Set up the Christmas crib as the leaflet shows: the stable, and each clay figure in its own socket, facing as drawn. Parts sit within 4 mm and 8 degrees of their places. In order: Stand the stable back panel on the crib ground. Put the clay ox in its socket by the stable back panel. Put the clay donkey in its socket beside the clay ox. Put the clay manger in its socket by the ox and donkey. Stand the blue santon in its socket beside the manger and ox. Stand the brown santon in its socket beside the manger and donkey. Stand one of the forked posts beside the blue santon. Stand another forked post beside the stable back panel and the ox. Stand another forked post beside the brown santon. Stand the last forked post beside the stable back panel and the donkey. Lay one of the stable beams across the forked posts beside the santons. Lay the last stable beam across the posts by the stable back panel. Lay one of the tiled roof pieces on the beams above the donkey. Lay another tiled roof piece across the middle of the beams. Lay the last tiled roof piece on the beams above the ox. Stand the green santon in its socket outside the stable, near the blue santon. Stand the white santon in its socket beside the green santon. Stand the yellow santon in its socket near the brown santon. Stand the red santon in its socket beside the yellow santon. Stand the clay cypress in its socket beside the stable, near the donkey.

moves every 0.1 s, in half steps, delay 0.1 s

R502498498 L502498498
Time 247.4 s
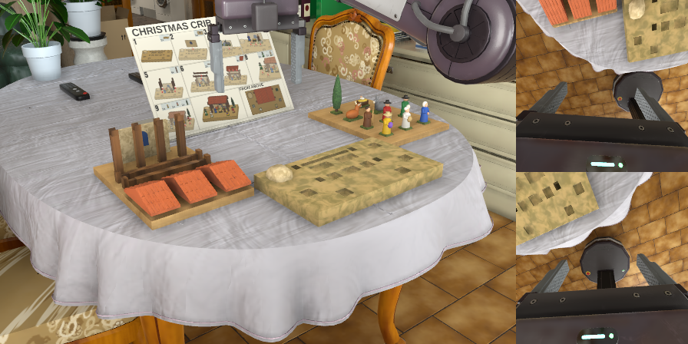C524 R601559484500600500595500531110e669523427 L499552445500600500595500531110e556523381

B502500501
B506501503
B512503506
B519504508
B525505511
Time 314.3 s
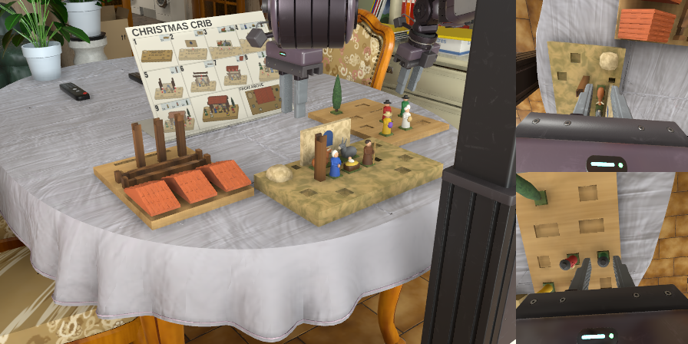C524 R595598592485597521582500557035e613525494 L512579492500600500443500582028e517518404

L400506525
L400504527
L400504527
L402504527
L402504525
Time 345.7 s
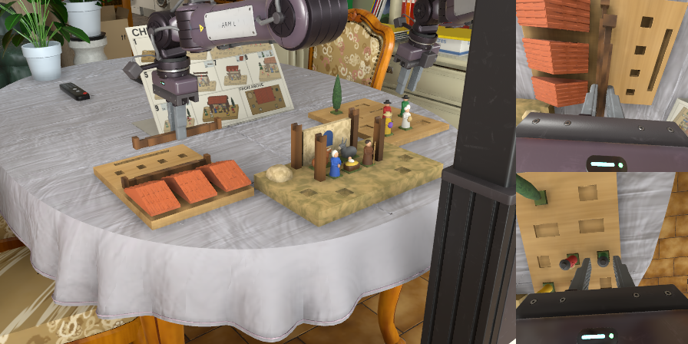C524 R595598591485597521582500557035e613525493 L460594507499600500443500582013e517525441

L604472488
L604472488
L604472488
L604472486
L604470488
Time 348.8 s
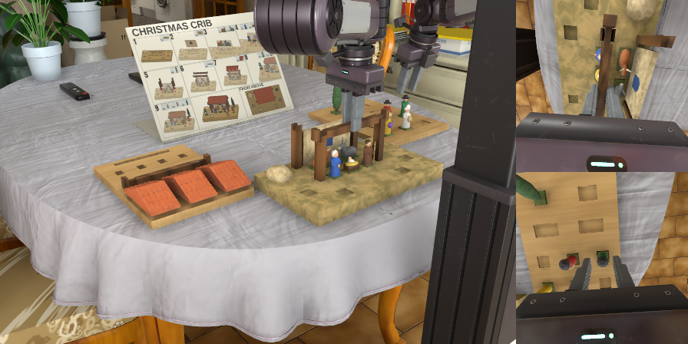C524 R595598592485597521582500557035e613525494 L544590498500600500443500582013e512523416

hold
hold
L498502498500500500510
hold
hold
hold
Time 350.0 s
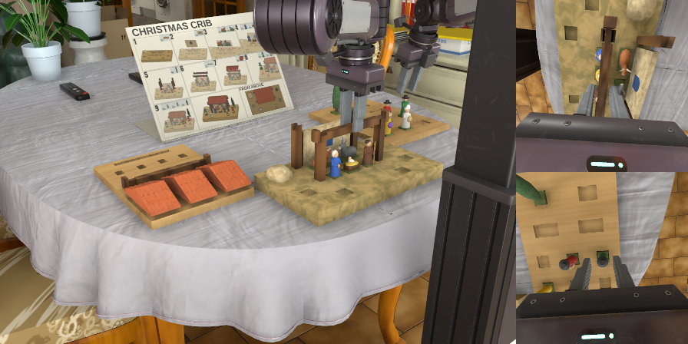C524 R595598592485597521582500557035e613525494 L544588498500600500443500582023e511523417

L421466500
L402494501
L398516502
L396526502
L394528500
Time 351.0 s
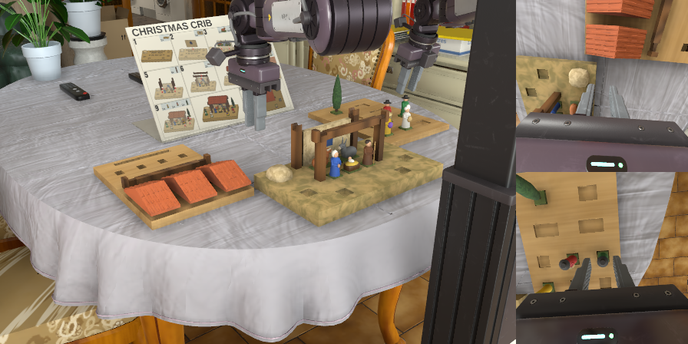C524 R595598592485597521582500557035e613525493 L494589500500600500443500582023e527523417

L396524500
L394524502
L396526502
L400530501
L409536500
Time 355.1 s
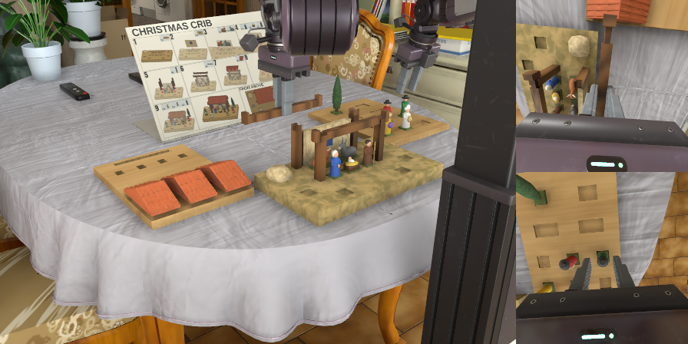C524 R595598592485597521582500557035e613525493 L514584511500600500443500582013e519524422

L589478512
L579488510
L552512507
L524532502
L507524497
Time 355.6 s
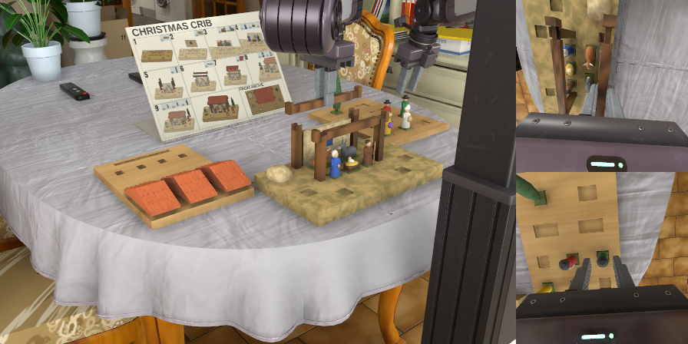C524 R595598592485597521582500557035e613525493 L533583514500600499442500582013e514525428

L501506496
hold
hold
L498504500
L498508500
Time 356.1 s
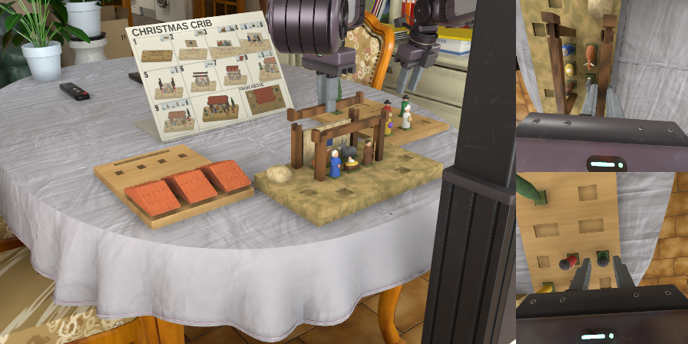C524 R595598592485597521582500557035e613525493 L534585514500600500443500582013e516525427

L498510498
L499512496
L501514496
L500514498
L500512498
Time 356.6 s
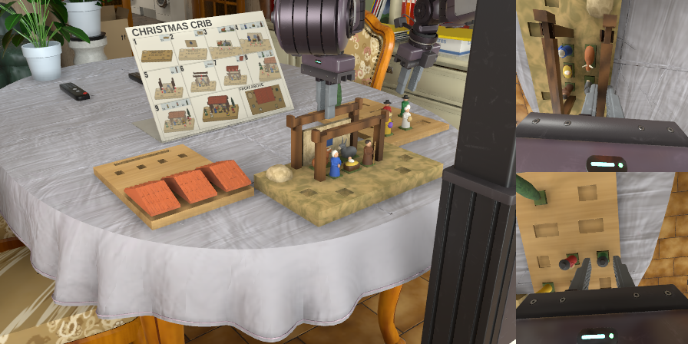C524 R595598592485597521582500557035e613525493 L533589514500600500443500582013e518525427

L500510498
L498506498
hold
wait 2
L498502498500500500510
hold
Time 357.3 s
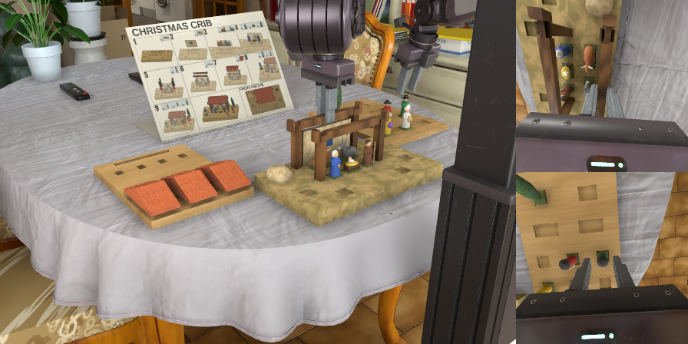C524 R595598592485597521582500557035e613525493 L534590514500600500443500582013e519525427

hold
hold
L500494498
L498468500500502500500
L491444505500506502540
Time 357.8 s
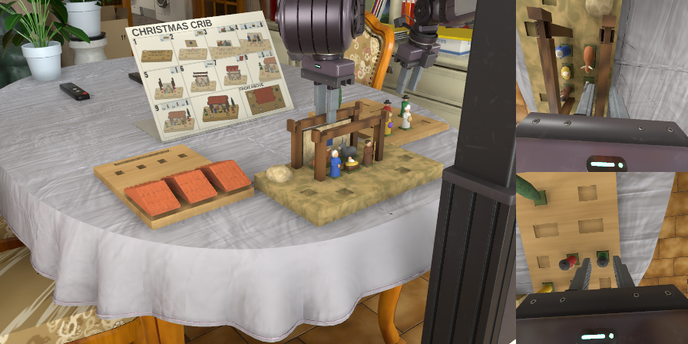C524 R595598592485597521582500557035e613525494 L533590514500600499443501582023e519525427

L475456518499518504540
L458482531497530506529
L453502538495534507500
L453512538497534508500
L453514536499536508500
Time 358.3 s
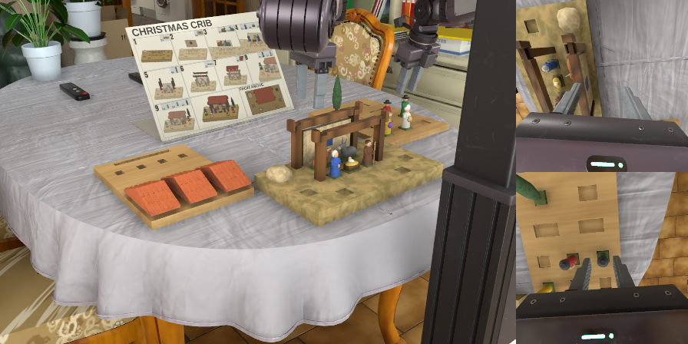C524 R595598592485597521582500557035e613525493 L524583522495600497463500593066e513525434

L452514530498536510500
L454514518498534510500
L454514506501534508500
L455514492501536508500
L457516478501536508500
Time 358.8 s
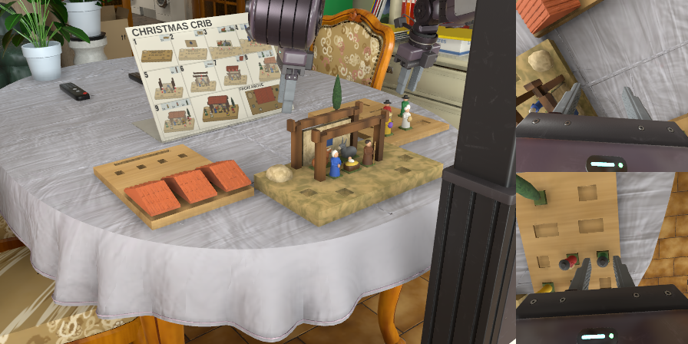C524 R595598592485597521582500557035e613525493 L511588528485599499497500600066e510525439

L460514464501534508500
L461514455503534509500
L462516453503536509500
L462516453503536509500e465484443
L462514451503534507500e463480443
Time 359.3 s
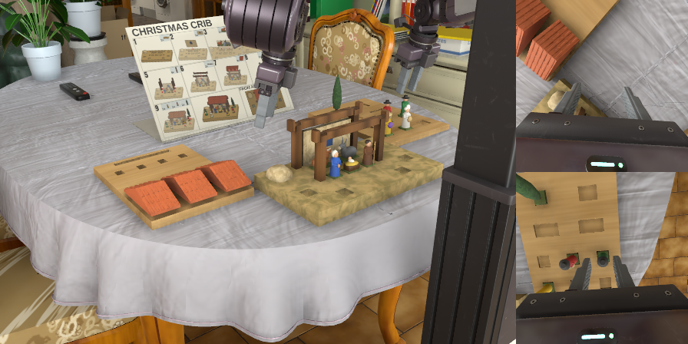C524 R595598591485597521582500557035e613525493 L500592517478597507531500595066e502523427

L460514450503534507500e465476443
L462516453505534507500e465474445
L464516453505534507500e463470447
L464514451505534507500e460464450
L464514453507536507500e457458454
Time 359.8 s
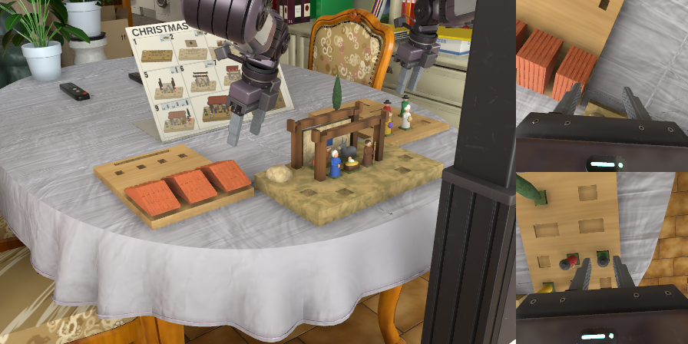C524 R595598592485597521582500557035e613525493 L489596504476595518560500580066e491516411

L464516453507536507500e457456458
L467516456507532505500e460458464
L476518465506524503500
L483518479504516503500
L494512489
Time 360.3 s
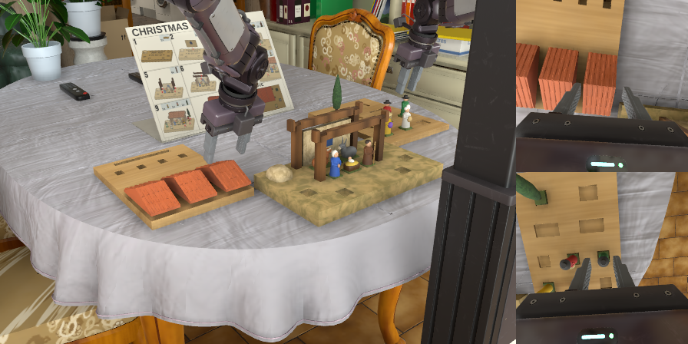C524 R595598591485597521582500557035e613525493 L481601494478593530581500559066e481505400

hold
hold
hold
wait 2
L502500500
L504500501
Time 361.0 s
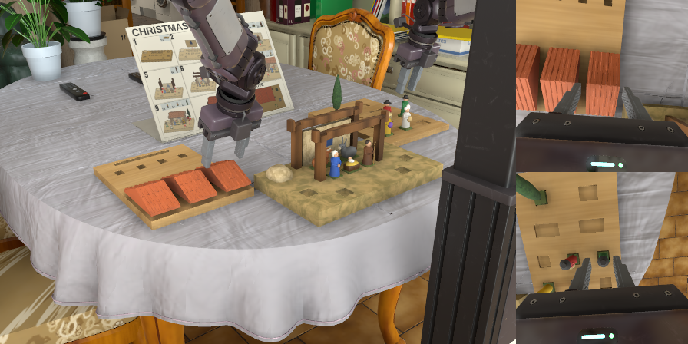C524 R595598591485597521582500557035e613525493 L480602493478593531582500558066e480504400

hold
hold
hold
L500518500500502500500
L500536500
L502534500
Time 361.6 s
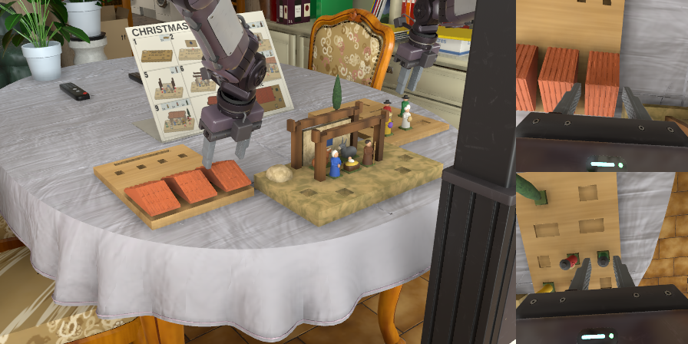C524 R595598591485597521582500557035e613525493 L480604493478593531582500557066e481505401

L502524500
L502512498
hold
hold
L500498500500500500460
L500498500500500500460
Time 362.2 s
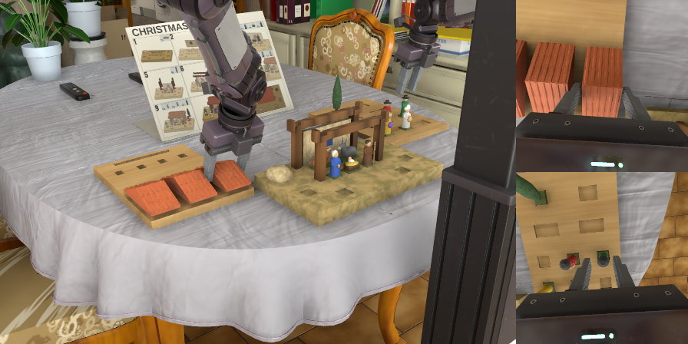C524 R595598591485597521582500557035e613525493 L481610493479593531582500557066e482507403

L500500498500500500460
L502500498
hold
L502498498500500500460
L500498498500500500490
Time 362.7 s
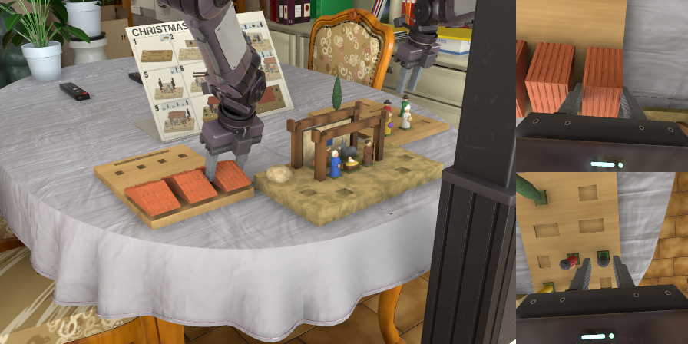C524 R595598591485597521582500557035e613525493 L480610493479593531582500557057e482507403

L500498498500500500490
L500484500500500500490
L502460500
L502442498
L500434498
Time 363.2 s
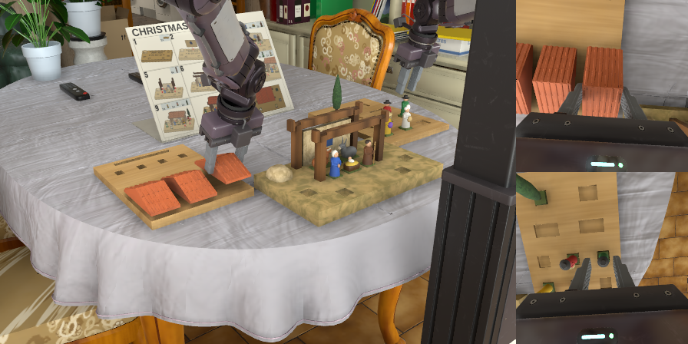C524 R595598591485597521582500557035e613525493 L480604493479593531582500557057e481506401

L500434498
L502434500e482476487
L502432500
L502432500
L516438503
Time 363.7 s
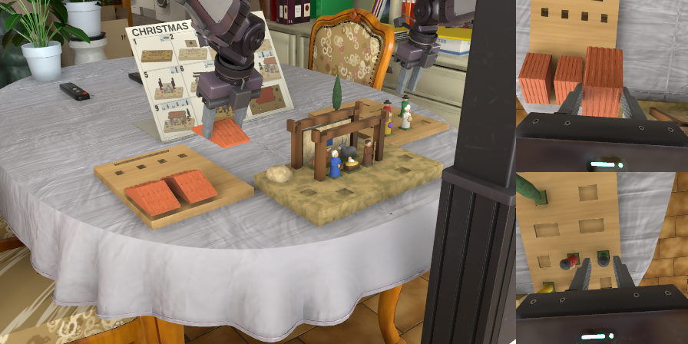C524 R595598591485597521582500557035e613525493 L480586493479593531582500557057e477499396

L533442508
L556454514
L582474520
L597488527
L601494528
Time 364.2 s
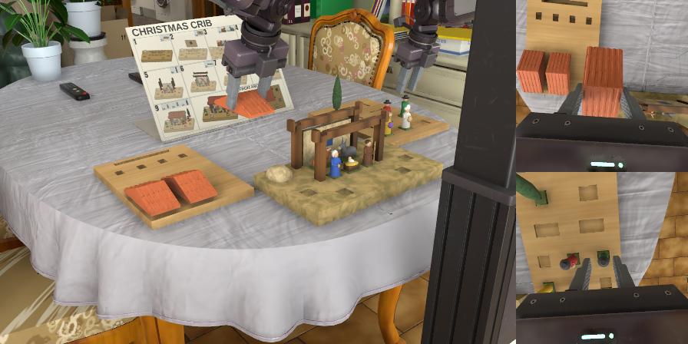C524 R595598591485597521582500557035e613525493 L495574497479593531582500557057e478500397

L601496526
L601498524
L602500522
L602498522
L604498522
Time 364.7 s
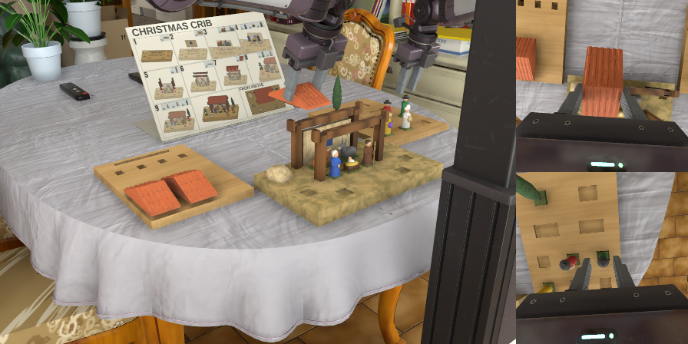C524 R595598592485597521582500557035e613525493 L522574505478593531582500557057e472507422

L606498523
L598502521
L590510520
L567522514
L533534506
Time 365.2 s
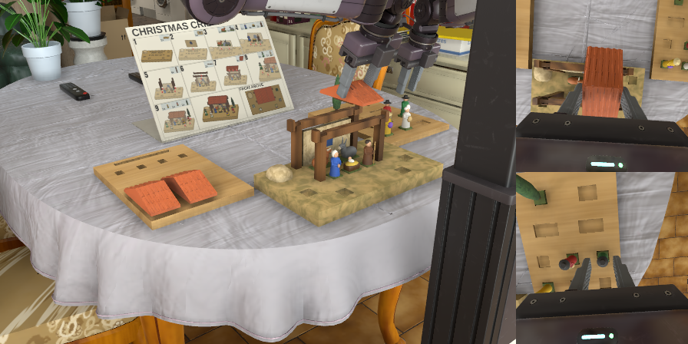C524 R595598592485597521582500557035e613525493 L549576512478593531582500557057e483515447

L510532500
L501516496
hold
hold
hold
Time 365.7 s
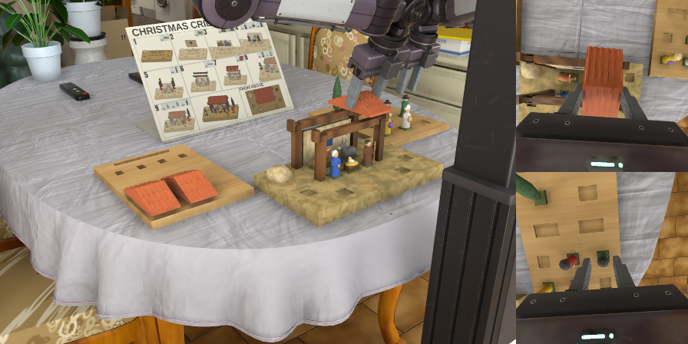C524 R595598591485597521582500557035e613525493 L551581512479593531582500557057e487517449

L502506498
L502512500
L502512500502500502500
L502508500
L504502501
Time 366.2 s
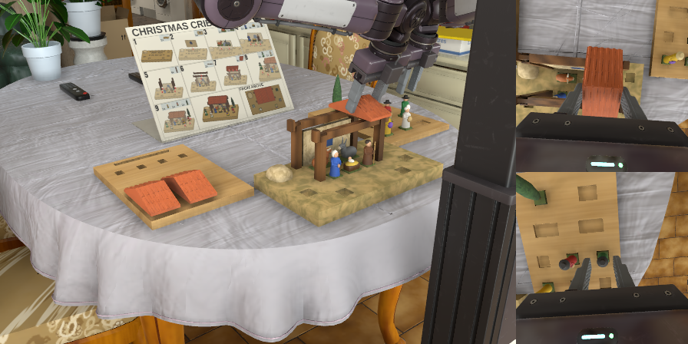C524 R595598592485597521582500557035e613525493 L552584513478592531582500557057e488517450

L504502499
L502502498
L500502498
hold
hold
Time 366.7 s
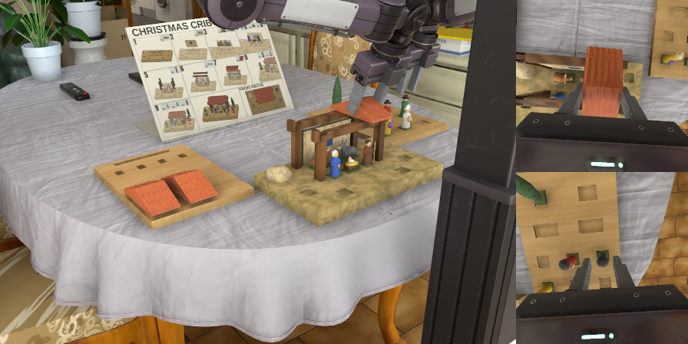C524 R595598592485597521582500557035e613525493 L552584514478592531582500557057e489518451

hold
hold
L497500495
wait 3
L498500498500500500510
L498500498500500500508
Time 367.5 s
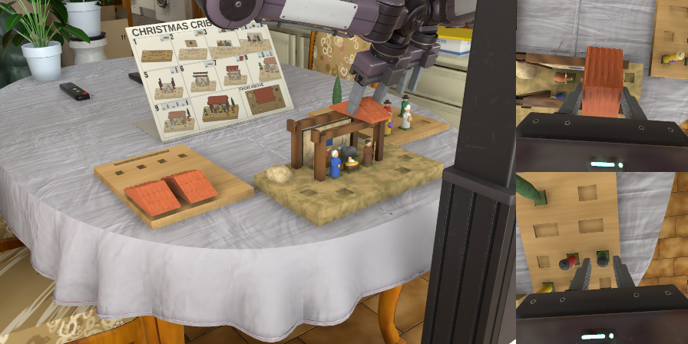C524 R595598592485597521582500557035e613525493 L552584513478592531582500557057e489518450

hold
hold
hold
hold
L498482498
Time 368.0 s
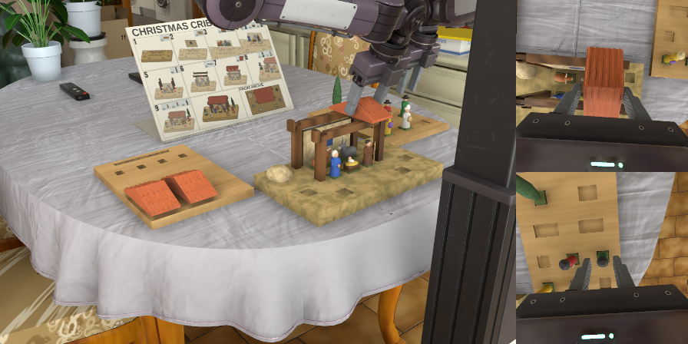C524 R595598592485597521582500557035e613525493 L552585513478592531582500557065e489518450

L496450497
L477440492500500500503
L442450486
L414478479
L401508476
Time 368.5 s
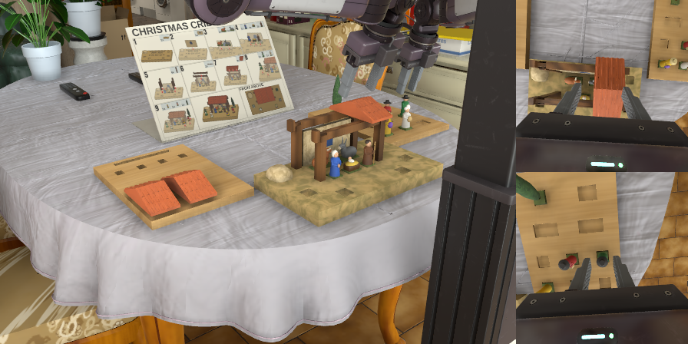C524 R595599592485597521582500557035e613525493 L546574512478593531582500557065e482515447

L399528476
L399532476
L401532475e484474406
L402532471e491472413
L400532468e496470420
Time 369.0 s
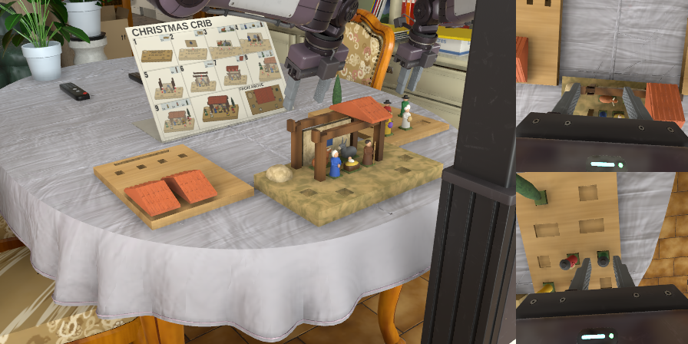C524 R595598591485597521582500557035e613525493 L518580506478593531582500557068e473509422

L401532464e494466432
L404530459e487462447
L406530455e479458460
L409530454e477456470
L409530452e478456476
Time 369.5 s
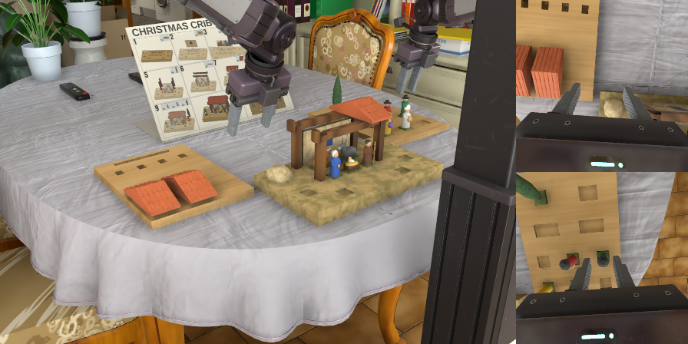C524 R595598591485597521582500557035e613525493 L491589496478593531582500557068e470498404

L411530452e479460482
L411530452
L428534461
L456540474
L482532489
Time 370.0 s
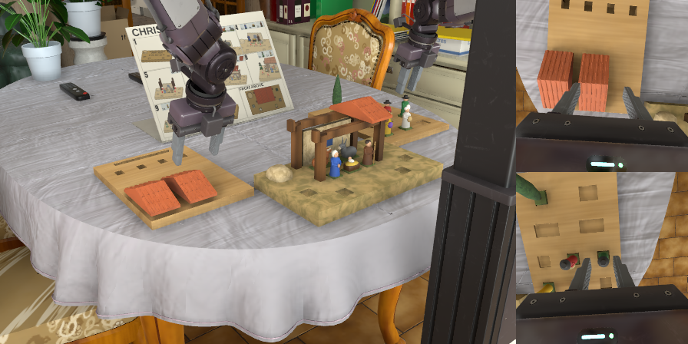C524 R595598591485597521582500557035e613525493 L466598483478593531582500557068e465488399

L496514497
L502502500
hold
hold
L502498498
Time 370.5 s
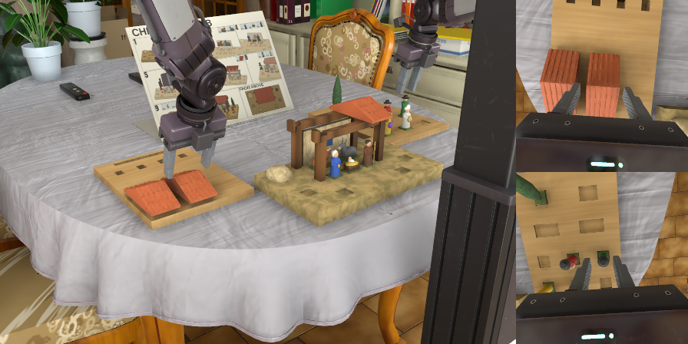C524 R595598591485597521582500557035e613525493 L464603482478592531582500557068e466490400

hold
L504498501
hold
L504498501
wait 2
L502506498498500500500
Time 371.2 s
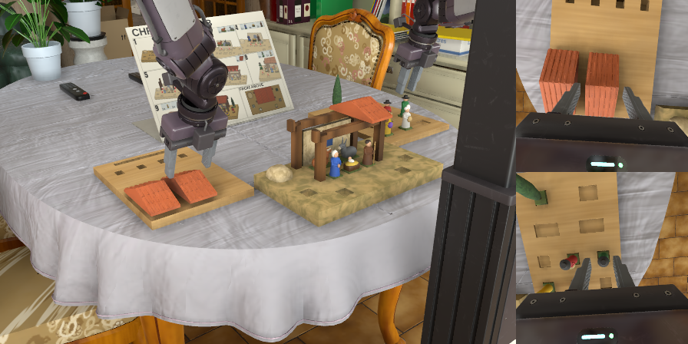C524 R595598591485597521582500557035e613525493 L464602482478592531582500557068e466490400

L502514498
L502516498
L502514498
hold
hold
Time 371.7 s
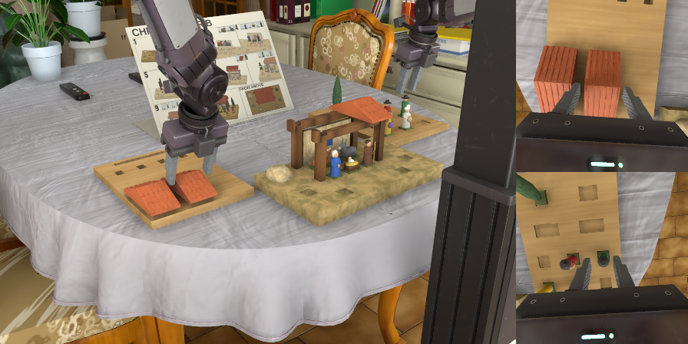C524 R595598591485597521582500557035e613525493 L464606482478593530582501557068e467492401

hold
L502498498500498500460
L502498498500498500460
L502500500500500500460
hold
L502498498500500500460
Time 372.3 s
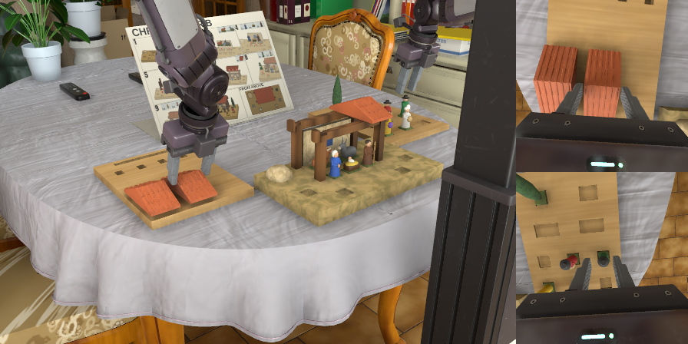C524 R595598591485597521582500557035e613525493 L464606482478593530582500558058e467493401

L502498498500500500490
L500484500500500500490
L500460500500500500490
L502442498
L502432498
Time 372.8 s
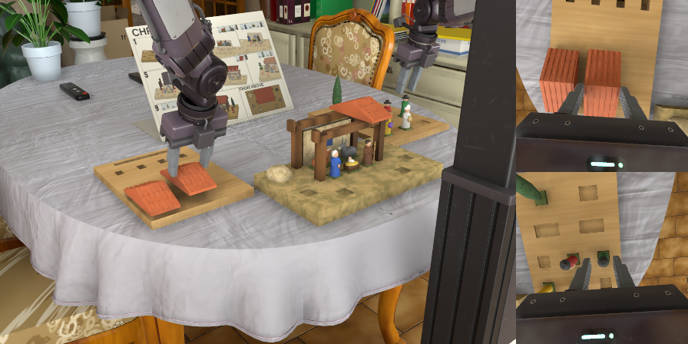C524 R595598591485597521582500557035e613525493 L464600482479593530582500558057e466490400

L508432501
L517434505
L539442511
L566450518
L585460523
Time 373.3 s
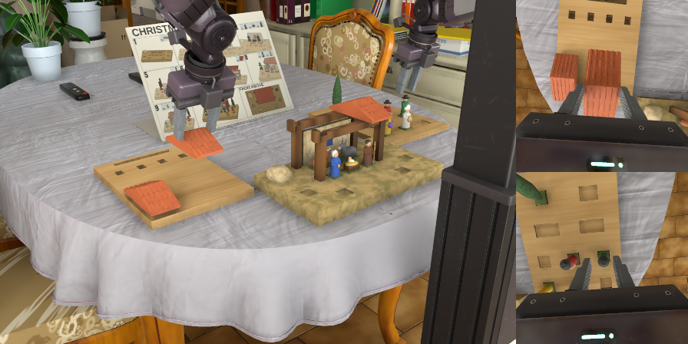C524 R595598591485597521582500557035e613525493 L470583484478593530582500558057e462481397

L597470527e516540515
L601476528
L600476530
L601478528
L600476530502500500500
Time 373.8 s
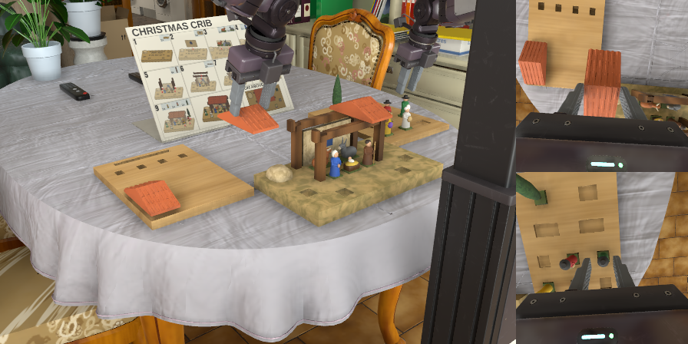C524 R595598591485597521582500557035e613525494 L497575492478593530582500558057e467492401

L600476530
L599476527
L599478525500502500500
L601478526
L595488523
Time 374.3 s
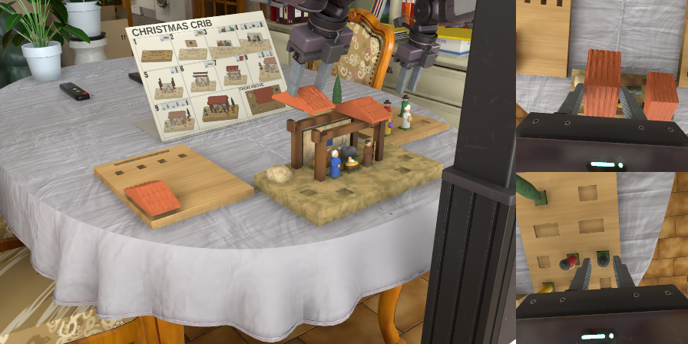C524 R595598592485597521582500557035e613525494 L524569500478593531582500557057e467503424

L580510518
L555530512
L526542504
L507536497
L499516496
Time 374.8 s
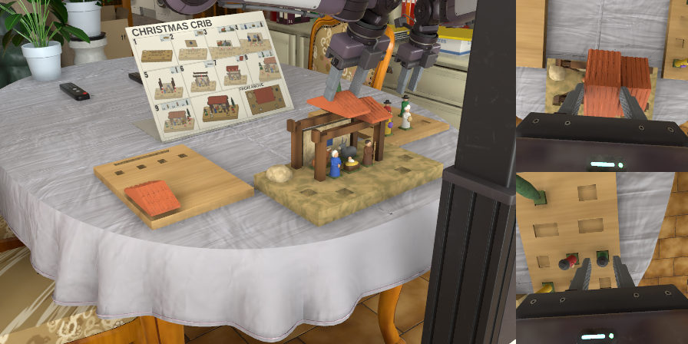C524 R595598592485597521582500557035e613525493 L539575504478593530582501557057e475511441

hold
L500498498
hold
L502502498
L504510499
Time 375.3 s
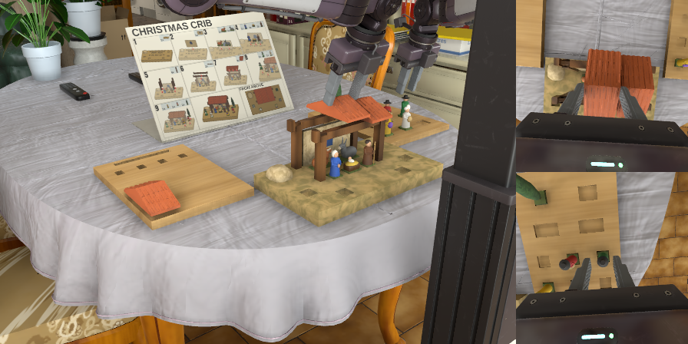C524 R595598592485597521582500557035e613525493 L539577504479593530582500557057e475511441

L504512499500498500500
L502508498
L502504498
L504502501
L504502501
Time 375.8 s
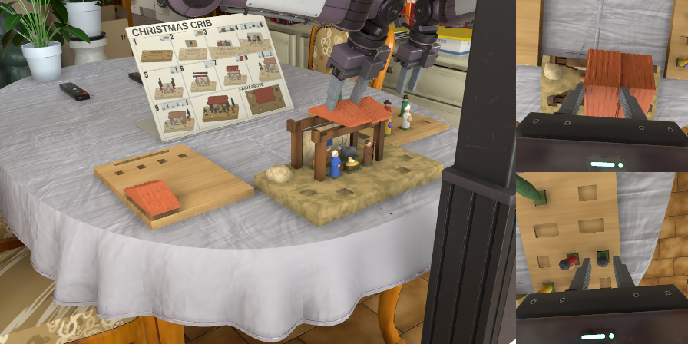C524 R595598592485597521582500557035e613525493 L540579505478593530581500558057e477512442

hold
L500500498
hold
L501500496
hold
hold
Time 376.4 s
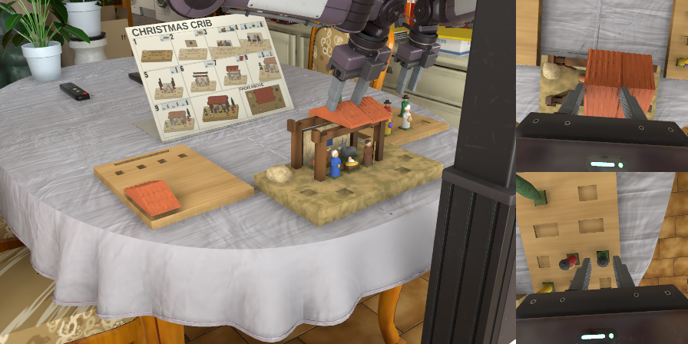C524 R595598592485597521582500557035e613525493 L541580505478593530581500558057e477512442

hold
hold
L498500498
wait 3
L500498498500500500510
L500498498500500500508
hold
hold
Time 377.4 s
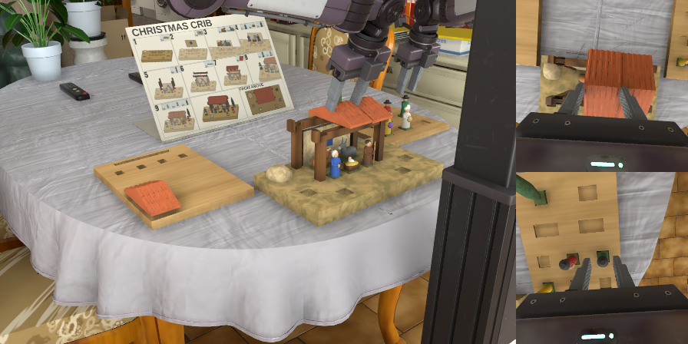C524 R595598592485597521582500557035e613525493 L540580505478593530581500558057e477512442

hold
hold
hold
L493484495
L479458490500500500503
L453462480
